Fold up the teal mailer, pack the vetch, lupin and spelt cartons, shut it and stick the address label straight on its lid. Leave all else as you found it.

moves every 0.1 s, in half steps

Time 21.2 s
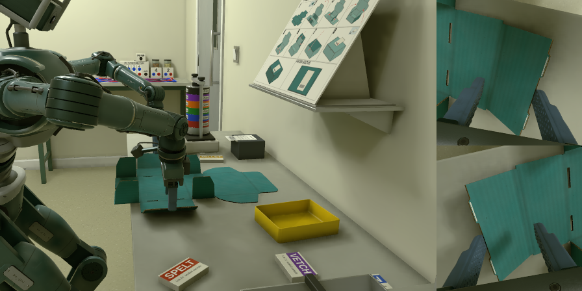C515 R468609501495597524478476595060e437532426 L444609613505597476478524595060e382532667

R506548471494500499500 L493548527506502501500e502508500
R504556485490500497500 L496556515510500501500
R499540506 L501540494
R496512517500500500500 L504512483500500500500
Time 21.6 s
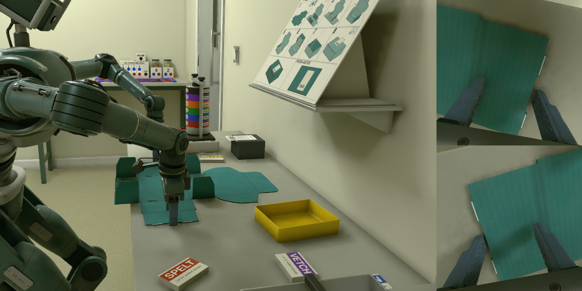C515 R469618499496598519478481596060e438535427 L443618615504598481478519596060e385534666

R496482517512500502500 L504482483488500498500
R496464517527500507500 L504464483475500495500
R494450529535500508500 L506448471465500492500
R489446544535500506500e480496482 L511444456465500492500
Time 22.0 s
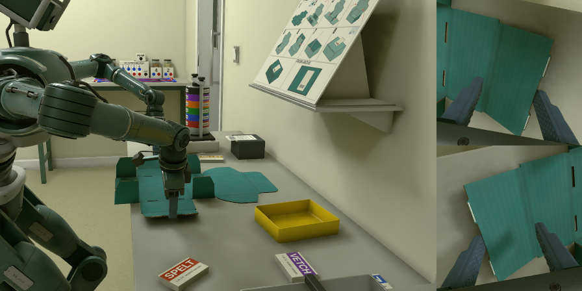C515 R469610501493594533480467592063e434535424 L444610613507594467478534592063e380534668

R487450560525498505507e502490502 L513450442475502493500
R483458573e518488518 L515460428
R480470585 L518472417
R481480587 L518482415e548488482
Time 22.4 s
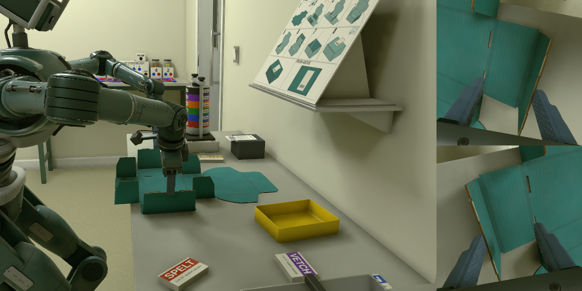C515 R466599513492592538480461590059e437531426 L446599601509592462480539590060e382531667

R481482589 L519480413
R485476574508500501500 L517476423
R495478521 L503478477494500499500
R509490459504500500500 L489490542
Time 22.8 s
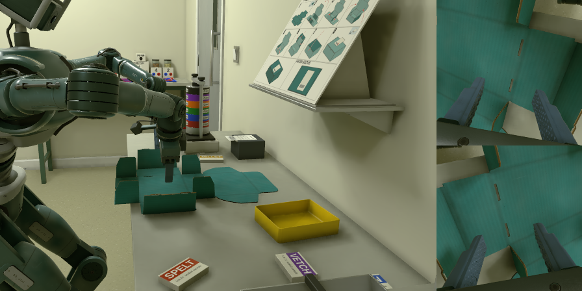C515 R464596522491591541480458589060e443529433 L448595592509591459480542589060e391528663

R516508417 L482508583
R519516409 L481516591
R519510413 L481510587e436510520
R517494425498500500500 L483494575502500500500
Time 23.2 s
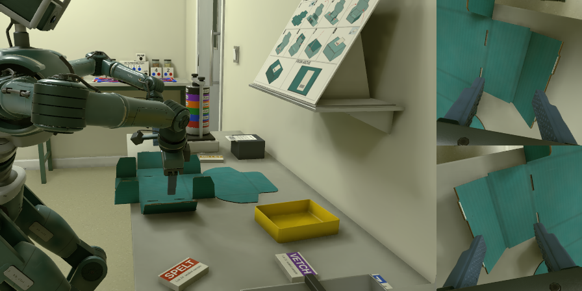C515 R467598506491591541480458588060e432533422 L445597608509590458480543588060e376532668

R512464448486500498500 L490466552514500502500
R502444471475504495500e498468502 L491446527525500507500
R478452505474528501500 L482452488525500507500
R451472528477554509497 L471472459521500505500
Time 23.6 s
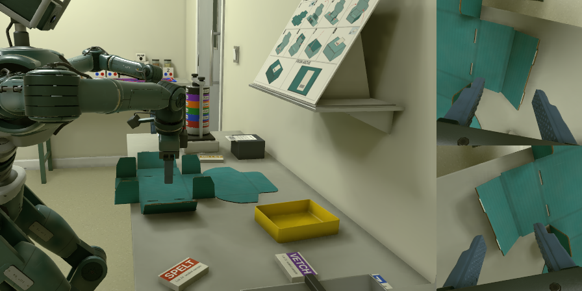C515 R466588501495596528492472596058e430528420 L441588613506596472478529593060e374528668

R435484540481572512500 L460486440517502506500
R433486547483580512500e526466529 L457488433515502508497
R441490556485582510500e540454547 L455498429515500508500
R446492567485584508496 L457508427517500508500
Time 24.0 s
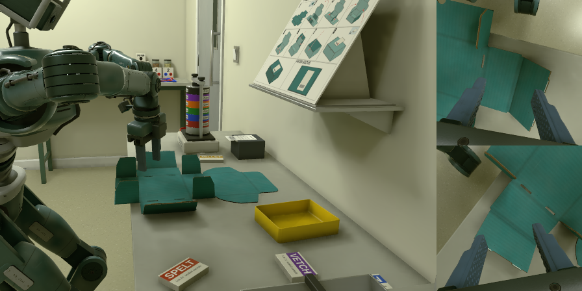C515 R452586511500599517547485587053e436521427 L432587599501599484478516596057e382523665

R451494573487586506500 L461518428515500508500e574468461
R453496574488586503500 L463522428515500508500e581470452
R457496574490584501500 L465520434513500506500e578474444
R458496570492580499497 L468518439513502504500
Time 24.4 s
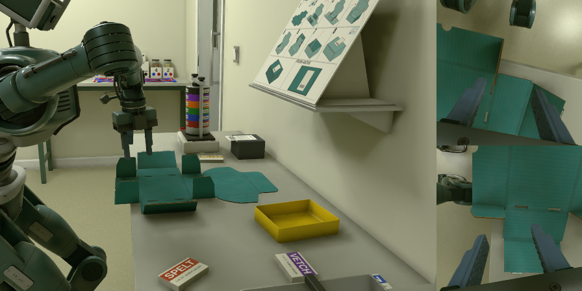C515 R442585526505600505589493546050e447510448 L425591584496600495478504597057e399516655

R467496555494562499500 L479514458508502503500
R478498533498540498500 L487508473504500503500
R490500517500520500500 L492504487
R497500506
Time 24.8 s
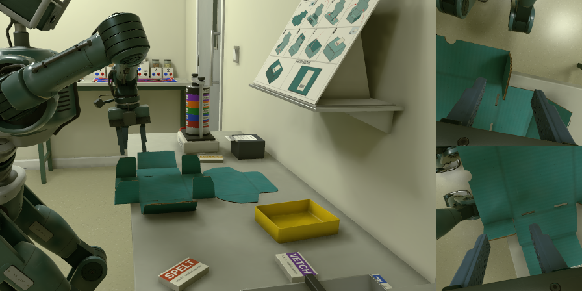C515 R438585533507600501597493522050e451505462 L422593579494600499478500597057e407515649

L500500500
R500500500500500500500
hold
L502502500
L502512500502500498500
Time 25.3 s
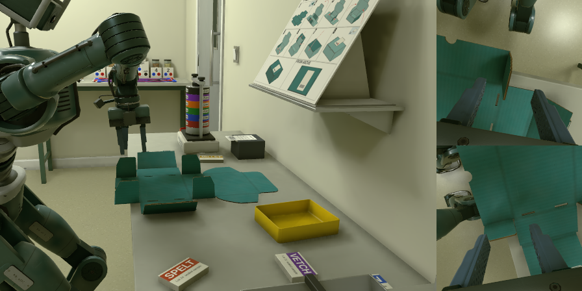C515 R438585533507600501597493522050e451505462 L422593579494600499478500597057e406515649

L502528498501500494495
L502554498502500488500
L502576498504500483490
L500578498504500483500
